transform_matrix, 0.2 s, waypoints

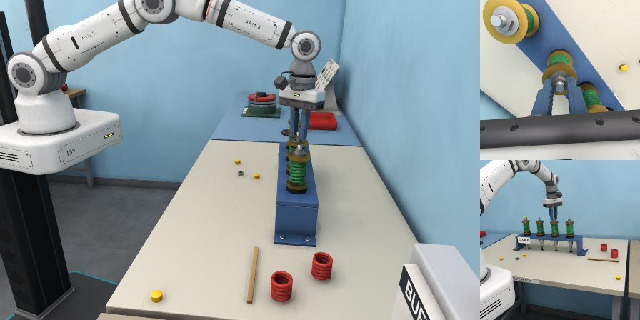R 761 168 218, 0 0 -100, -94 35 0, 18. Base. Camera 928 -724 507, -32 87 -38, 94 35 1
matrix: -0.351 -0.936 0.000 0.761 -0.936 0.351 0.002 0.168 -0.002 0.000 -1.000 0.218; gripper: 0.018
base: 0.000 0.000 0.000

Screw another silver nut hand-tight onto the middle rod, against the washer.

matrix: -0.744 -0.668 0.001 0.761 -0.668 0.744 0.001 0.168 -0.002 0.000 -1.000 0.218; gripper: 0.000
